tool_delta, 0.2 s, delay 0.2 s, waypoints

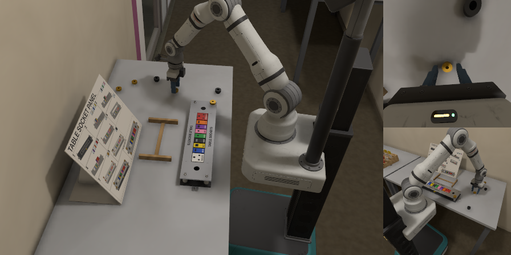R -60 1118 1488, 0 100 0, 29 0 96, 46. Base. Camera 1145, 1 68 73, 100 -1 0

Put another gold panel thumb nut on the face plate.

R500500508501500500454 B500500500
